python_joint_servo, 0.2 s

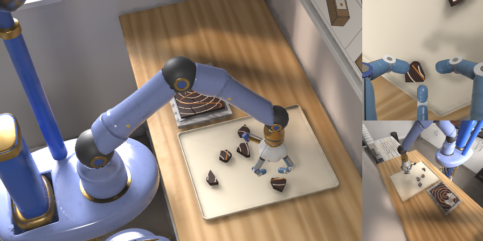R joints -1 47 -14 89 15 47 -35, 576 -77 895, -1 0 -100, 96 28 0, 44, tips 0 -30 132, 26 15 133, -26 15 133. Torso joints 578. Base. Camera 118 -1040 2428, 12 63 -77, 96 -28 -8
arm.servo_j([-0.024, 0.813, -0.253, 1.550, 0.254, 0.817, -0.610])
arm.gripper.move(0.044)
arm.move_thumb(0.000, -0.030, 0.132)
arm.move_index(0.026, 0.015, 0.133)
arm.move_middle(-0.026, 0.015, 0.133)
torso.move(0.578)
base.move(0.000, 0.000, 0.000)

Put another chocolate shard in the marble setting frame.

arm.servo_j([0.018, 0.854, -0.282, 1.493, 0.282, 0.830, -0.542])
